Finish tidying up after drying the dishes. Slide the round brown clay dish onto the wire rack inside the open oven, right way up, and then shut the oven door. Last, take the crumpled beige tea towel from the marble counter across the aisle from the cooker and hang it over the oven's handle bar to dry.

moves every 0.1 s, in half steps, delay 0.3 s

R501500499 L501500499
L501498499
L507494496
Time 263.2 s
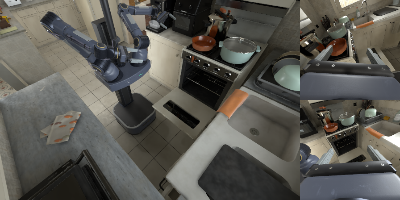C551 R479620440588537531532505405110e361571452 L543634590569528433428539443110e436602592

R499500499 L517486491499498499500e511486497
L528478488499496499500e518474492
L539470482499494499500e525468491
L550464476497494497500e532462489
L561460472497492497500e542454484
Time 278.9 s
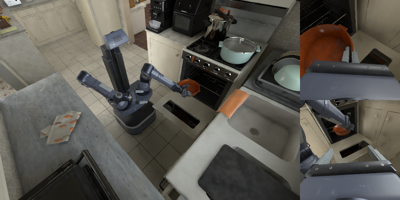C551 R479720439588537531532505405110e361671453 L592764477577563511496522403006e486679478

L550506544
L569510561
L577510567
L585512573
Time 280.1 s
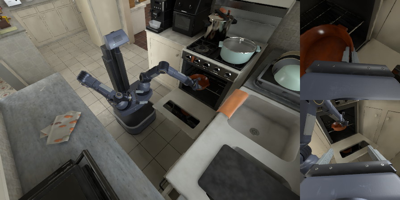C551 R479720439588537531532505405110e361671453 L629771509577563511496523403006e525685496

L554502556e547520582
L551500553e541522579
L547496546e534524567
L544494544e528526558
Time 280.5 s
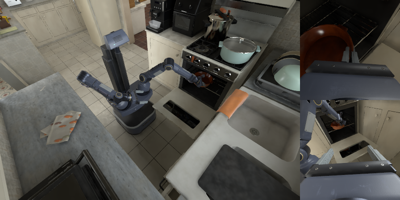C551 R479720439588537531532505405110e361671453 L643774522577563512496523403006e537689514

L541494541e526530551
L538496538e523532546
L534496534e521530536
L525500526503500500500e516526521
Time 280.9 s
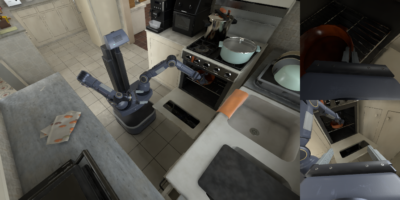C551 R479720439588537531532505405110e361671453 L653775532577563512496523403006e543695529

L513502515e510516507
L503502506e506508497
L499502504e504504493
Le503504491
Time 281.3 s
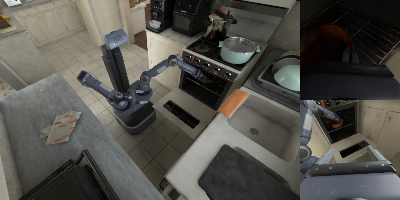C551 R479720439588537531532505405110e361671453 L660776538577563511496522402006e547700536

Le503502491
Le503502491
Le503502491
Le503504491
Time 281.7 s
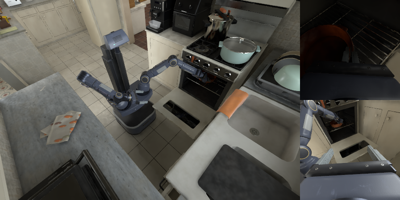C551 R479720439588537531532505405110e361671453 L660776538577563511496522402006e547700536

Le503502491
L497494500504500498500
hold
hold
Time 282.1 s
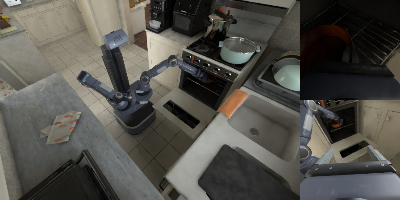C551 R479720439588537531532505405110e361671453 L660776538577563511496522402006e547700536

hold
L497494500
hold
hold
hold
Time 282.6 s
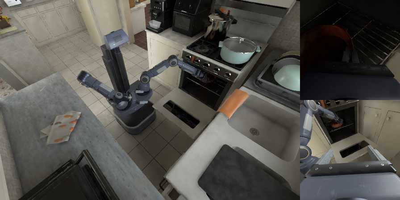C551 R479720439588537531532505405110e361671453 L660776538577563511496522402006e546700536

R497498497500502500495 L500494500504500498536
R492498482500510500500 L500496500500500500500
R485500464500520503487
R478500450500528506500
R477500443499532504479
